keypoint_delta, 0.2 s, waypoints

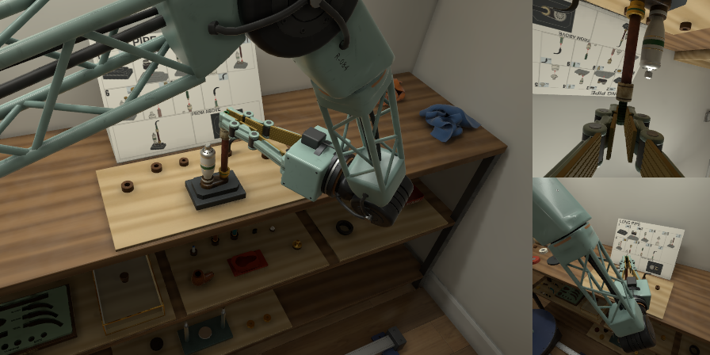R -22 508 727, -82 0 58, -58 0 -82, 12. Camera 732, 6 67 74, 100 -9 0

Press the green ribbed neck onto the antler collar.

R500501500509501512492500487
